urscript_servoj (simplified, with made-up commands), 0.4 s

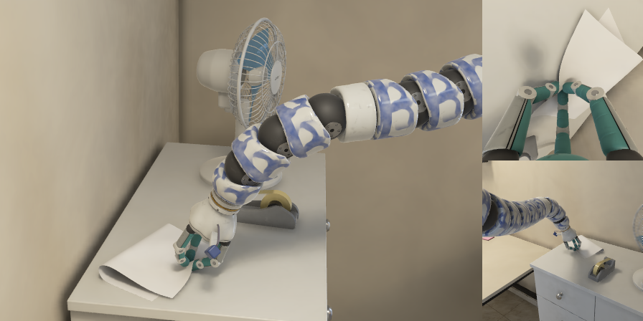R joints 19 18 -21 6 -42 -21 45, 942 -80 23, 42 -16 -89, 83 -32 45, 2, tips 0 -10 146, 7 5 145, -7 5 146. Torso joints 839. Camera 745 984 666, 9 -92 -38, -99 -11 3
servoj([0.3320, 0.3090, -0.3634, 0.1006, -0.7411, -0.3736, 0.7881])
rq_move(252)
set_thumb([0.000, -0.010, 0.146])
set_index([0.007, 0.005, 0.145])
set_middle([-0.007, 0.005, 0.146])
set_torso([0.839])

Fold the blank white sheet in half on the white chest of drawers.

servoj([0.3993, 0.2622, -0.4200, 0.1470, -0.7980, -0.4094, 0.6399])
rq_move(255)
set_thumb([0.000, -0.009, 0.146])
set_index([0.006, 0.003, 0.145])
set_middle([-0.006, 0.003, 0.145])
